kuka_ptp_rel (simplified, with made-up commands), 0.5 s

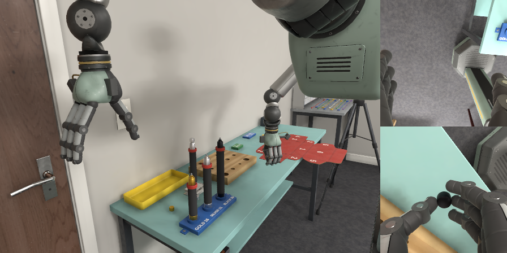R joints 73 67 -123 101 -42 -15 -23, 365 -416 37, 0 0 -100, -79 61 0, 16, tips 0 -17 144, 23 12 146, 0 17 147, -23 13 146. L joints 146 73 -144 121 -83 12 -138, 407 418 368, 0 0 -100, 0 -100 0, 126, tips 0 76 145, 23 -74 147, 0 -74 147, -23 -74 147. Torso joints 941. Base. Camera -41 688 524, 61 -75 -26, -78 -62 -4

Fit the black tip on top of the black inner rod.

R: PTP_REL {A1 11.42, A2 -3.16, A3 1.65, A4 14.28, A5 -14.49, A6 -2.00, A7 -33.79}
R: GRIP(0.9)
R: SET_thumb({thumb_x 0.0, thumb_y 5.0, thumb_z -2.4})
R: SET_index({index_x 0.0, index_y -2.4, index_z -1.1})
R: SET_middle({middle_x 0.0, middle_y -1.4, middle_z -0.1})
R: SET_ring({ring_x 0.0, ring_y -2.6, ring_z -1.1})
